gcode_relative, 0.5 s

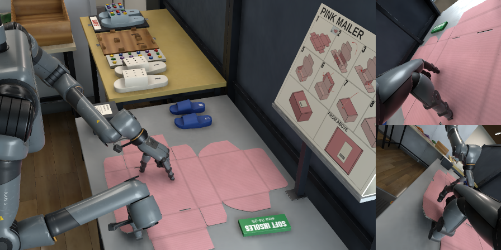R 339 -175 25, 2 17 -99, 10 98 17, 33, tips 17 12 110, 27 80 111, 6 44 75, -13 40 67. L 473 57 16, 8 7 -99, -83 56 -3, 69, tips 16 13 122, 29 -101 125, 6 -44 75, -13 -40 67. Base. Camera 153 -1181 1053, 27 79 -55, 95 -32 1

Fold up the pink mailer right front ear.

T1 G91 G1 X0.8 Y60.0 Z41.1 A0.0 B0.0 C0.0 S32.8
T2 G91 G1 X0.0 Y0.0 Z0.0 A0.0 B0.0 C0.0 S53.7
